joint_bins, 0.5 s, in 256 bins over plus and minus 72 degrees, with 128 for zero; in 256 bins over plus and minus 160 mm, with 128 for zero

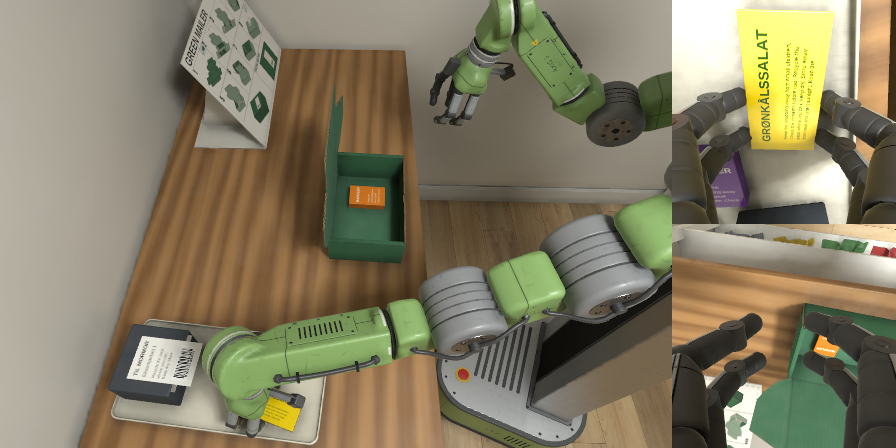R joints -10 -34 75 90 107 160 -2, 440 -144 203, 26 0 -96, -48 87 -13, 32, tips 19 -24 146, 18 24 147, -18 24 146, -18 -24 146. L joints 34 39 15 36 147 106 26, 561 518 19, 4 0 -100, -7 100 0, 54, tips 18 34 147, 18 -36 146, -18 -35 146, -18 35 147. Torso joints 723. Base. Camera 362 624 867, 22 -51 -83, -92 -40 0

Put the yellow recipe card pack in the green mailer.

128 128 128 128 128 128 128 66 128 128 128 128 128 128 128 128 128 128 128 128 128 122 139 133 121 141 121 78 128 127 128 128 130 128 128 130 128 128 127 128 128 128 128 128
